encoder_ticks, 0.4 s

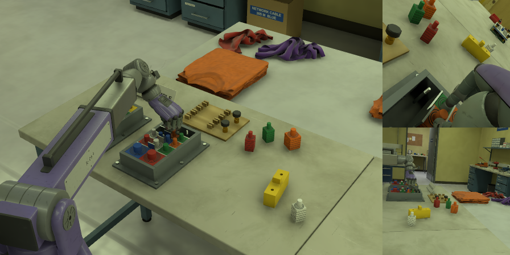R joints -44 89 167 -37 -96 100, 588 365 81, 1 -1 -100, 54 -84 1, 0, tips 15 38 122, 16 62 122, 7 33 71, -8 29 65, -17 31 57. Torso joints 652. Base. Camera -58 -935 1115, 39 72 -58, 87 -50 -3
1545,3061,167,1627,953,3186,0,15,38,122,16,62,122,7,33,71,-8,29,65,-17,31,57,652,0,0,2048

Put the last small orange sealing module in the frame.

1544,3058,167,1627,955,3188,0,17,46,119,17,54,120,7,33,70,-8,29,63,-16,30,58,652,0,0,2048
